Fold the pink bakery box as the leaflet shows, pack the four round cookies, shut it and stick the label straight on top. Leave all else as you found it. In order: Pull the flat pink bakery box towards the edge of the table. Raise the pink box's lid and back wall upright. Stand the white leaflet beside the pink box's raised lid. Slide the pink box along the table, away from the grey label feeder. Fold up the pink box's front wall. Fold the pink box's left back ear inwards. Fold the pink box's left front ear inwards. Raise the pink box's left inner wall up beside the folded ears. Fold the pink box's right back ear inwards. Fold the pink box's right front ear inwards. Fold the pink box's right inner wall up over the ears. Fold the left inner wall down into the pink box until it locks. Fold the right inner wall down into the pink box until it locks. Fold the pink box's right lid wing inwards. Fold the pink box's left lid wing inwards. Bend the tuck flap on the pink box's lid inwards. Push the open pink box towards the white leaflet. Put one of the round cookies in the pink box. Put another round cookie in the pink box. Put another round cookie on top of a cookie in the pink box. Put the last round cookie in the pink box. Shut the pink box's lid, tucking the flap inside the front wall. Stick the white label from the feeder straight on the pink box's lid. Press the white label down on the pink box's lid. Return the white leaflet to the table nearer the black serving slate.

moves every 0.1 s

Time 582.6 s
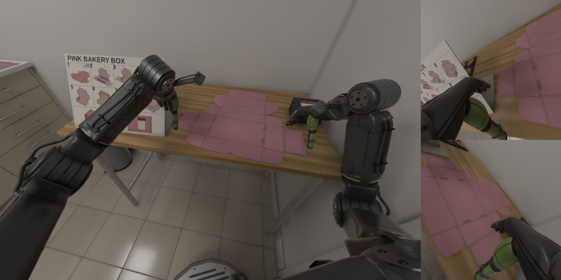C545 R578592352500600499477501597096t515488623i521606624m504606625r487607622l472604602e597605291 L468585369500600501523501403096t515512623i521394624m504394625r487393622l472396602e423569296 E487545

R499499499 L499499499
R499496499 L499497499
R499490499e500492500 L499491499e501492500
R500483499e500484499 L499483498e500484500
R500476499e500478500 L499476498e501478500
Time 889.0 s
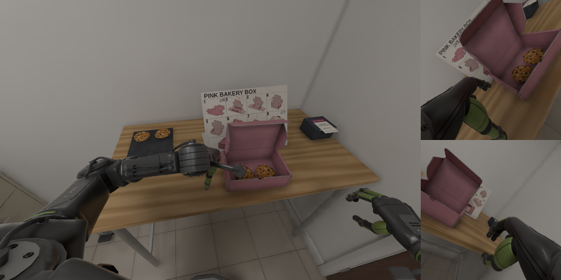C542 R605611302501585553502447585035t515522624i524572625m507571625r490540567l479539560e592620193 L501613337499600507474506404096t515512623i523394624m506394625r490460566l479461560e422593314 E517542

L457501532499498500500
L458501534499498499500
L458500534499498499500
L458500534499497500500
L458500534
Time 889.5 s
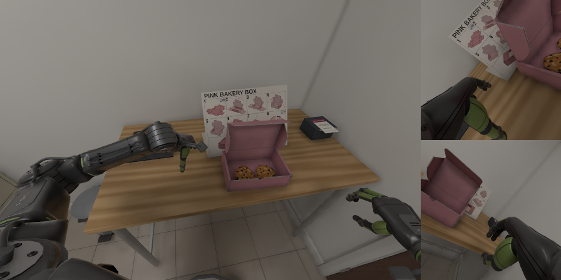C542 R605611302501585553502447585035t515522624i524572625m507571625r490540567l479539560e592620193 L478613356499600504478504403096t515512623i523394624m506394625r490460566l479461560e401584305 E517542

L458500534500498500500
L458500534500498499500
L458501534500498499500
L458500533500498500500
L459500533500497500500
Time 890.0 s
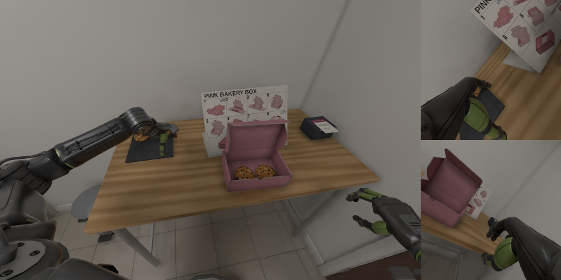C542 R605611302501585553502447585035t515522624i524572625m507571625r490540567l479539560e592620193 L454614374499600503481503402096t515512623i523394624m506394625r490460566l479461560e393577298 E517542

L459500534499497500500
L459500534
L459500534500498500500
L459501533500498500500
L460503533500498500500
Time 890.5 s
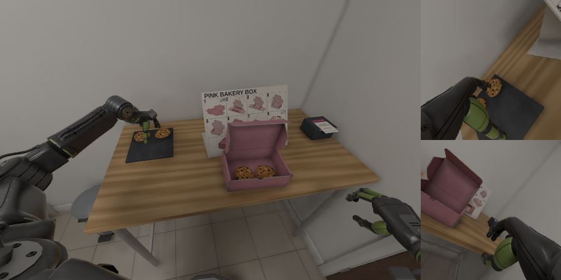C542 R605611302501585553502447585035t515522624i524572625m507571625r490540567l479539560e592620193 L432615393500600501484501401096t515512623i523394624m506394625r490460566l479461560e394576301 E517542

L460508532500498500500
L462513530500497501500
L467519526
L473523521
L482526514501499500500
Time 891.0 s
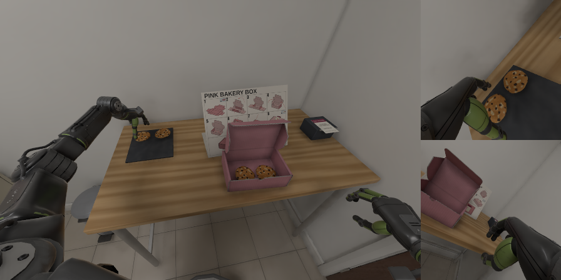C542 R605611302501585553502447585035t515522624i524572625m507571625r490540567l479539560e592620192 L412624408500600500487500401096t515512623i523394624m506394625r490460566l479461560e404578309 E517542

L490525508
L496515503500499501500
hold
hold
hold
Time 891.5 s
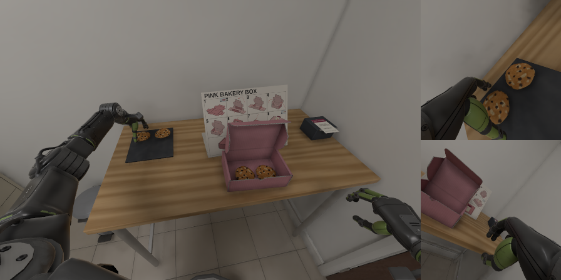C542 R605611302501585553502447585035t515522624i524572625m507571625r490540567l479539560e592620192 L409631411500600500489500401096t515512623i523394624m506394625r490460566l479461560e408580312 E517542

hold
hold
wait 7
L500503499501501500500
L499508499501502500500
L499509499500502500500
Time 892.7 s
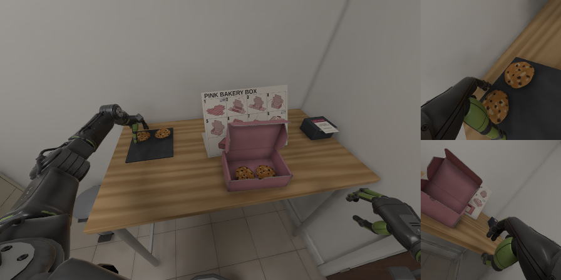C542 R605611302501585553502447585035t515522624i524572625m507571625r490540567l479539560e592620192 L409633411500600500487500401096t515512623i523394624m506394625r490460566l479461560e408581312 E517542

L500507498
L499503492
L498500484
L497498478
L496499474
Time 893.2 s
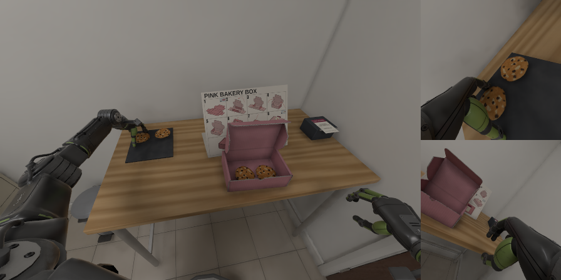C542 R605611302501585553502447585035t515522624i524572625m507571625r490540567l479539560e592620192 L408635405499600500487500401096t515512623i523394624m506394625r490460566l479461560e402583306 E517542

L496499470e471494474
L496498468
L496498466
L496499465
L496499466
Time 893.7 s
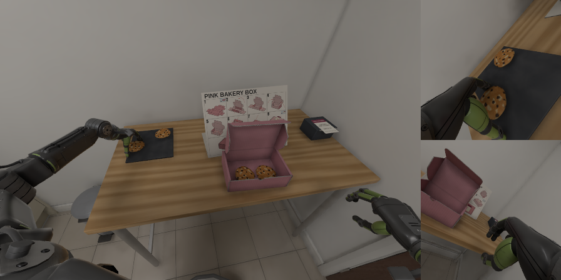C542 R605611302501585553502447585035t515522624i524572625m507571625r490540567l479539560e592621192 L406636388499600501487501401096t515512623i523394624m506394625r490460566l479461560e387577290 E517542

L496498467
L496498469499500499500
L497499473
L498499477
L498499482
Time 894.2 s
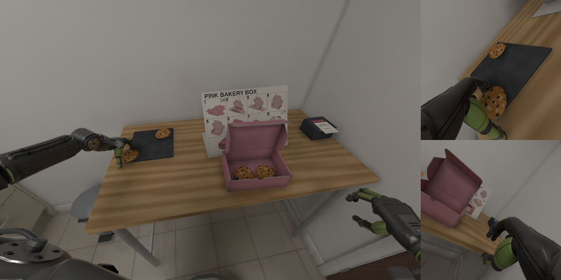C542 R605611302501585553502447585035t515522624i524572625m507571625r490540567l479539560e592621193 L404636373500600500486500401096t515512623i523394624m506394625r490460566l479461560e379564280 E517542

L499498492
L501497500
L502495506
L502495508500498500500
L502498505500486500500
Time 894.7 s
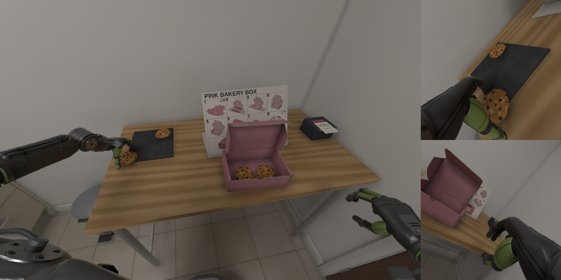C542 R605611302501585553502447585035t515522624i524572625m507571625r490540567l479539560e592621193 L404634373500600500488500401096t515512623i523394624m506394625r490460566l479461560e379563280 E517542

L501499502500474501500
L501498500500467501500
L501498500500464500500
L501499500500463500500
L501499500500464501500
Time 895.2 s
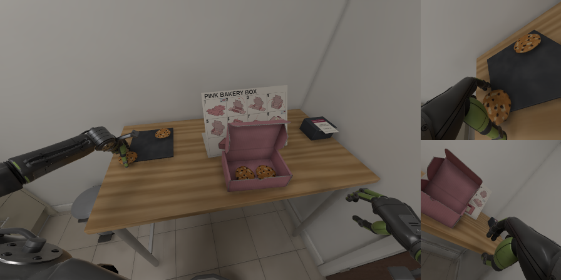C542 R605611302501585553502447585035t515522624i524572625m507571625r490540567l479539560e592621193 L404634374500600500546500411096t515512623i523394624m506394625r490460566l479461560e382571284 E517542

L501499500500464501500
L501499500500465501500
L501499499500476501500
hold
L500499499500498500500
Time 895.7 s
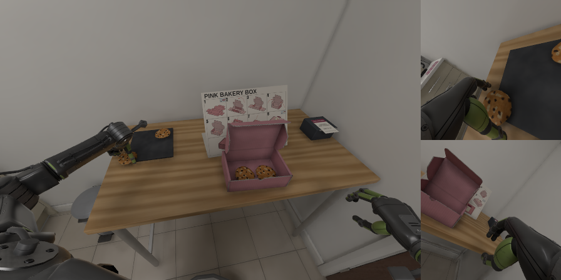C542 R605611302501585553502447585035t515522624i524572625m507571625r490540567l479539560e592621192 L404634374500600500582501443096t515512623i523394624m506394625r490460566l479461560e389582290 E517542

L501499499
hold
hold
hold
L502501500t500490501i500512501m500512500
L503503500m500513500
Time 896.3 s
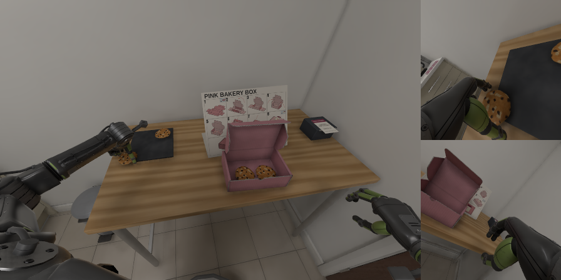C542 R605611302501585553502447585035t515522624i524572625m507571625r490540567l479539560e592621193 L405635374500600500582500443091t515507624i523401626m506400625r490460566l479461560e389582291 E517542

L502505500t500491501i500512500m500512500
L501505499t500493501i500504500
L500503499i500500501m500501500
L500501499t501492501i500501501m500502500r500500498l500500498
Lt500492500i500503500m500503500r500500497
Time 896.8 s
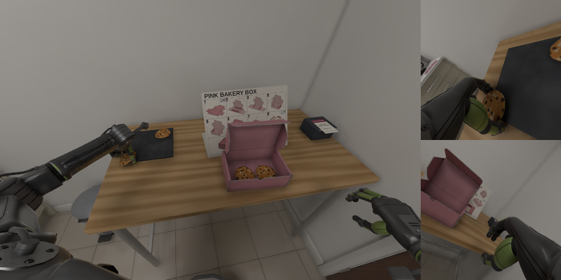C542 R605611302501585553502447585035t515522624i524572625m507571625r490540567l479539560e592621193 L405637374500600500582500443076t515497625i523407626m506407625r490460565l479461559e390583291 E517542

Li500504500m500505500l501500497
Lt500494500i500505500m500506500r500500497
Lt500494500i500506500m500507500r500500497l501499497
L501497499t500496500i500505500m500504500
L501495499t500498500i500503500m500502500r499499497l500500498
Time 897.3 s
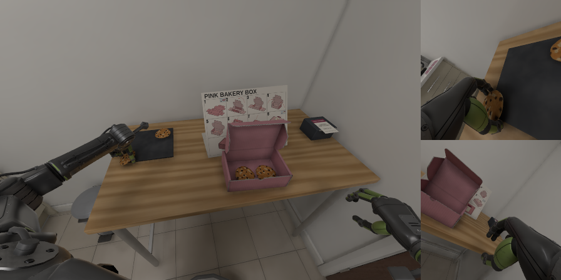C542 R605611302501585553502447585035t515522624i524572625m507571625r490540567l479539560e592621193 L405636374500600500582500443068t515493624i524409625m506411625r491460560l480460555e390583291 E517542

L501490500t500499500r499499499l499499499
L500484500t500501500i499501500m500499500l499500500e497491502
L500476499r500500502l500500501
L501472499t500504500i500498500m500498500r500500504l500501504
L501481499r500500504l500500503
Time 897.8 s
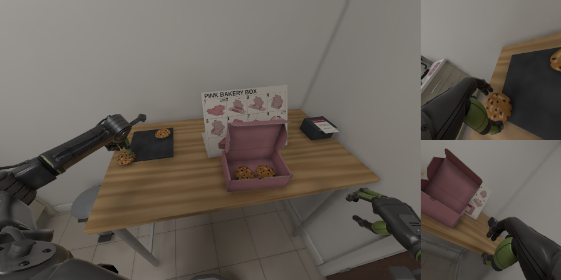C542 R605611302501585553502447585035t515522624i524572625m507571625r490540567l479539560e592621193 L405626374500600501582500443070t515495624i523410626m506410625r490459562l478461556e388579292 E517542

Lr500499504l500500503
L500499499r500500502
Lt500503500i500498500m500498500r500500502
L497501499t500514499i500486499m500486500l501500501
L494504499r500501501
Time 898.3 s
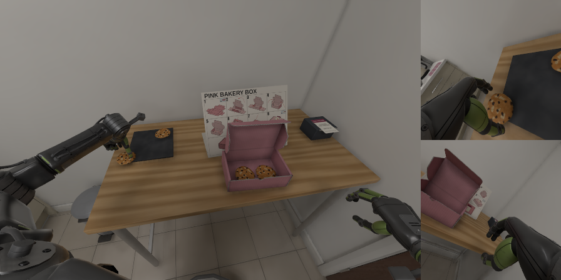C542 R605611302501585553502447585035t515522624i524572625m507571625r490540567l479539560e592620193 L404626374500600500582500443089t515505624i524400626m506402626r490459566l479460559e388578291 E517542

L494506499
L497506499
L500507499
L501508499
L501508499
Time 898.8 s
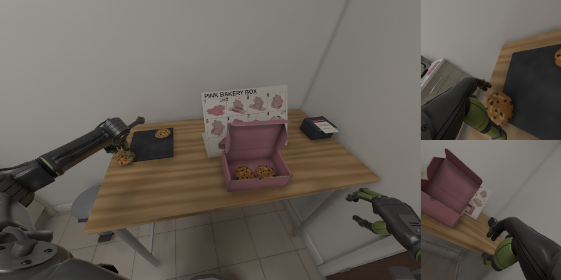C542 R605611302501585553502447585035t515522624i524572625m507571625r490540567l479539560e592620193 L403631374500600500582500443096t515511623i524395625m506396625r490460566l479460559e388579291 E517542

L500508499
L501508499
L501507499
L500504499
L500501500
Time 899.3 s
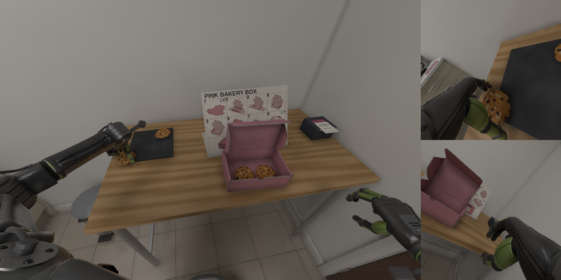C542 R605611302501585553502447585035t515522624i524572625m507571625r490540567l479539560e592620193 L403635374500600500582500443096t515511623i524395625m506396625r490460566l479460559e388581290 E517542

hold
hold
L501501499t500497501i500502501m500502500
L501504499t500491501i500514501m500512500
L501506499t500487501m500512500
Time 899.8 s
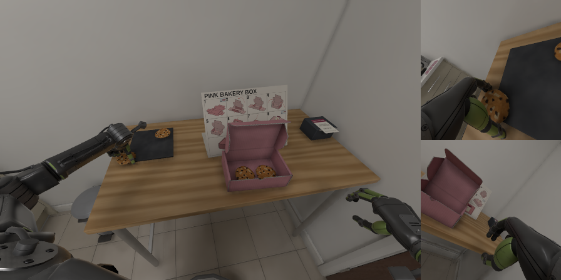C542 R605611302501585553502447585035t515522624i524572625m507571625r490540567l479539560e592620193 L403636374500600500582500443087t514505625i524404626m506402625r490460566l479460559e389582291 E517542

L501505499t501493501i500506500m501500500l500501500
L501503499t501495501i500497500m500499500r500500499
Lt500492501i500499501m500502500r500500497l500500497
Ll501500497
Lt500494500i500503500m500504500r500500497
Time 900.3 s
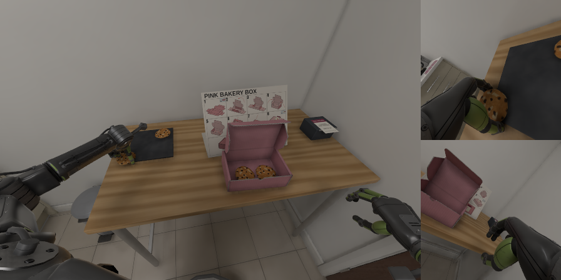C542 R605611302501585553502447585035t515522624i524572625m507571625r490540567l479539560e592620193 L403638374500600500582501443079t515498625i524404626m506403625r490460563l479461557e389582291 E517542

Li500504500m500505500r500500497l501499498
Lt501495500l501499498
L500498499t501494500i499504500m500506500r500500497l500500498
L500495499t500493500r500500497l500500498
L500489499
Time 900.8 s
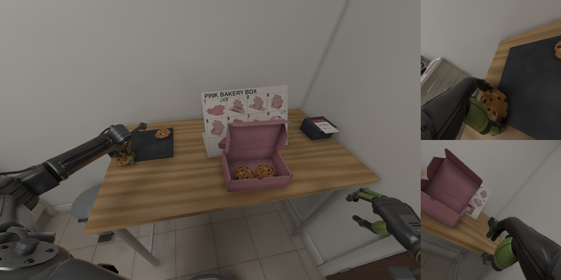C542 R605611302501585553502447585035t515522624i524572625m507571625r490540567l479539560e592620193 L403637374500600500582500443078t516498625i523406626m506405625r490460559l479460554e389582290 E517542

L501483500t500492500i500504500r500499498l500499498
L501476500
L500472499
L500480499t500492501r500499498l500499499
hold
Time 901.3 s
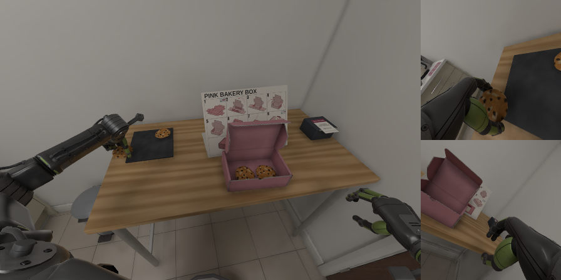C542 R605611302501585553502447585035t515522624i524572625m507571625r490540567l479539560e592620193 L403627374500600500582500443077t515498624i524406625m506406625r490459557l478459552e388579291 E517542

hold
Lr499498499
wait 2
L518486492500505500500
L536474484500511501500
L544472481500513501500
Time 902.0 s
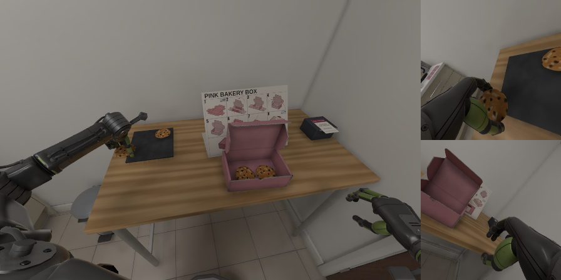C542 R605611302501585553502447585035t515522624i524572625m507571625r490540567l479539560e592620192 L410622371499600501578501437077t515498625i524406625m506406625r490457556l478458551e387577290 E517542

L545478480500512501500
L547485479500512501500e505502507
L548491479500513500500
L549495479500513500500
L549497478500513500500
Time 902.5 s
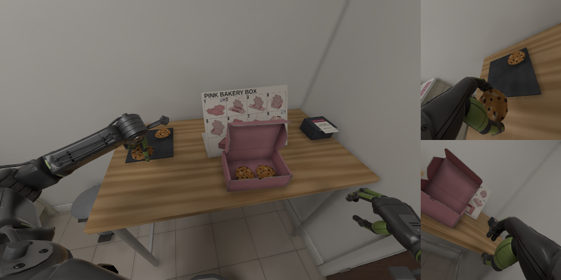C542 R605611302501585553502447585035t515522624i524572625m507571625r490540567l479539560e592620193 L436614360498600502561503420077t515498625i524406625m506406625r490457556l478458551e391580295 E517542

L550498478500513501500
L550498478501512501500
L550498478501512500500
L549498478500512500500e529514519
L549497479500513501500e529502523
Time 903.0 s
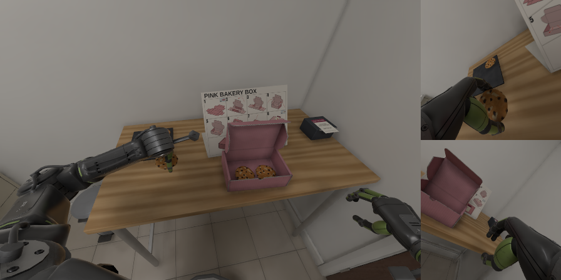C542 R605611302501585553502447585035t515522624i524572625m507571625r490540567l479539560e592620193 L463614349497600504540505409077t515498625i524406625m506406625r490457556l478458551e404589304 E517542

L549497479500513501500e527487528
L549498478500512500500e528479530
L548498478500512500500e532479529
L548498478501512500500e537480527
L548498478501513500500e541484523
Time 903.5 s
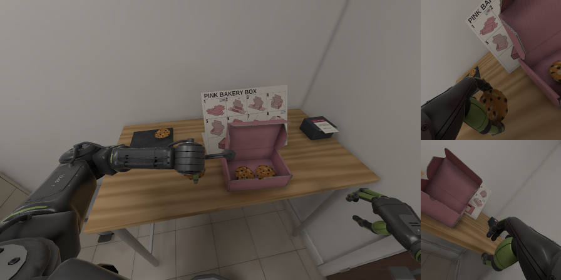C542 R605611302501585553502447585035t515522624i524572625m507571625r490540567l479539560e592621193 L490613338496600506518507402077t515498625i524406625m506406625r490457556l478458551e421580319 E517542

L549497481500513500500e543480521
L549497486500512500500e544474519
L549496494500512500500e543469515
L548496502500512500500e538467511
L548496510501512500500e535477506
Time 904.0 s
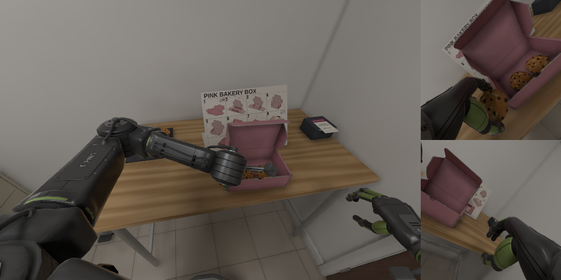C542 R605611302501585553502447585035t515522624i524572625m507571625r490540567l479539560e591621193 L517612333496600508494507400077t515498625i524406625m506406625r490457556l478458551e445566329 E517542

L546497516501513499500e529489502
L539500522501513499500e520497500
L529505528501512499500e510505499
L517513531499510499500e499511499
L507523529497508499500
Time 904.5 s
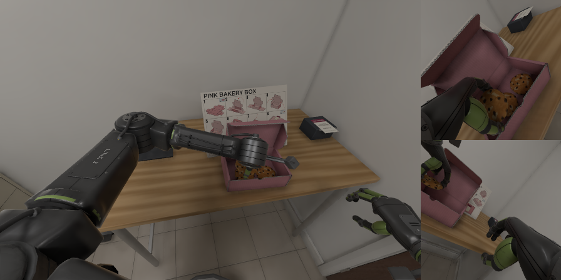C542 R605611302501585553502447585035t515522624i524572625m507571625r490540567l479539560e591621193 L537614346498600508472507404077t515498625i524406625m507406625r490457556l478458551e454564329 E517542

L501530523496505498500
L498533515495502498500
L497531508495501499500
L497526504497500499500
L498521501e500510497
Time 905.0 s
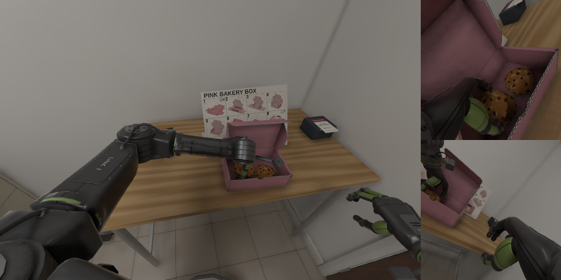C542 R605611302501585553502447585035t515522624i524572625m507571625r490540567l479539560e591620193 L538630353499600500467500405077t515498625i524406625m507406625r490457556l478458551e452573328 E517542

L498516500e501506498
L498508500t499492500i500505501m500505500
Li500505501m500505500
Lm500504500
Lt500494500
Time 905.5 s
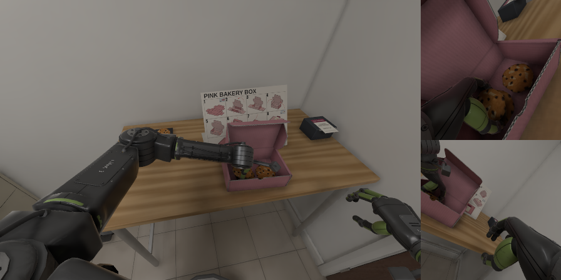C542 R605611302501585553502447585035t515522624i524572625m507571625r490540567l479539560e591621193 L537635354500600500468500405071t515495625i524409626m506409625r490457556l478458551e453575327 E517542

Lt500496500i500502500m500501500
Lt500498500i500501500
Lt500501500i500499500m500499500
Lt500503500i500496500m500496500
Lt500505500i500494500m500494500
Lt500515499i500487499m500484500r500502504l500501502
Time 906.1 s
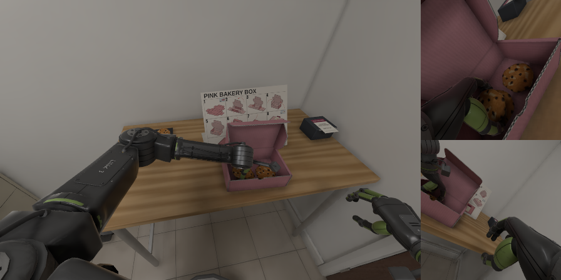C542 R605611302501585553502447585035t515522624i524572625m507571625r490540567l479539560e591621192 L537635353500600500468500405081t515499625i524404626m506404625r490457556l478459551e452575327 E517542

Lt501517497m500487500r500501504l501502505
Lm500492500r500502507l500501504
Lt500503499
Lr500501505l500500502
Lt500498501i500498499r500500502
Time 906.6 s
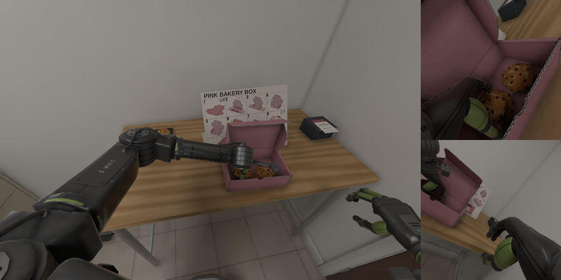C542 R605611302501585553502447585035t515522624i524572625m507571625r490540567l479539560e591620192 L537635353500600500468500405096t515513623i524396625m507393625r490460564l478460556e452575327 E517542

Lr500500502
L499498499l500500502
L499491499r500500501
L499483500
L499475500l501500501
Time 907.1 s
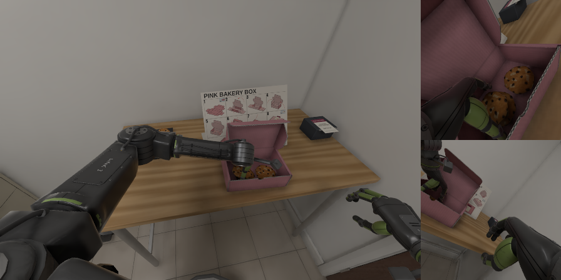C542 R605611302501585553502447585035t515522624i524572625m507571625r490540567l479539560e591620192 L537631353500600500468500405096t515512623i524398626m507394625r490460566l478460559e452574328 E517542

L499470500501500500500
L499466497502500500500l501501501
L498465492503499501500e502482503
L497469482503498501500e503481503
L495475473502496500500
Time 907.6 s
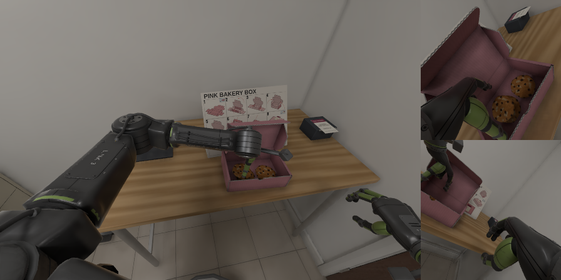C542 R605612302501585553502447585035t515522624i524572625m507571625r490540567l479539560e591620192 L537614348499600505470504405096t515512623i524398626m507394625r490460566l479461560e452565329 E517542

L486485467500494500500
L476492467500494500500
L464499472499493500500
L455501479499493500500
L451502488499493500500e463501496
